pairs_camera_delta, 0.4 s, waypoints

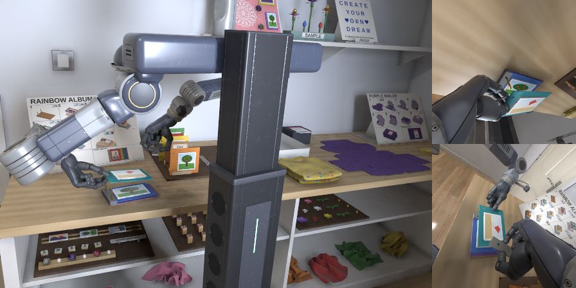R -202 29 1210, -6 95 30, -100 -5 -4, 9, tips 18 30 107, 18 63 108, 6 45 65, -10 42 58, -22 41 53. L -362 105 1165, 98 10 15, 14 -96 -26, 0, tips 14 -41 124, 23 -54 125, 5 -53 125, -10 -43 56, -22 -42 51. Base. Camera 556, 6 -95 -30

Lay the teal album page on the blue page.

R: position x=+0 y=+0 z=+0 grip=-9 thumb thumb_x=+1 thumb_y=+3 thumb_z=-2 index index_x=+1 index_y=-4 index_z=-2 middle middle_x=+0 middle_y=+0 middle_z=+0 ring ring_x=+0 ring_y=+0 ring_z=+0 little little_x=+1 little_y=-1 little_z=+0 | L: position x=-1 y=+21 z=+7 rotation rx=+2.4 ry=+2.0 rz=+0.8 thumb thumb_x=+0 thumb_y=-18 thumb_z=-7 index index_x=-2 index_y=+9 index_z=-4 middle middle_x=+0 middle_y=+9 middle_z=-5 ring ring_x=+0 ring_y=+0 ring_z=+0 little little_x=+0 little_y=+0 little_z=+0 | base forward=+0 left=+0 turn_left=+0.0
